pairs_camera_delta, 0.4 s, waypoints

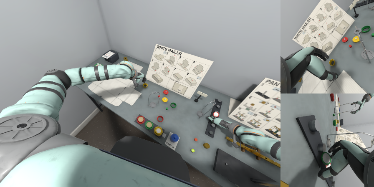R 501 182 649, 29 7 95, -80 -53 29, 29, tips 12 11 91, 13 67 91, 5 37 63. L 2 -67 658, 2 57 82, -69 60 -40, 53, tips 13 -6 104, 17 -72 105, 3 -72 105. Base. Head 17 52. Camera 656, -2 -58 -82

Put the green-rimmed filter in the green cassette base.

R: position x=+0 y=+0 z=+0 grip=-10 thumb thumb_x=+1 thumb_y=+6 thumb_z=+0 index index_x=+1 index_y=-8 index_z=+0 middle middle_x=+0 middle_y=+0 middle_z=+0 | L: position x=+0 y=+0 z=+0 grip=+1 thumb thumb_x=+0 thumb_y=+0 thumb_z=+0 index index_x=+0 index_y=+0 index_z=+0 middle middle_x=+0 middle_y=+0 middle_z=+0 | base forward=+0 left=+0 turn_left=+0.0 | head pan=+0.2 tilt=-0.5
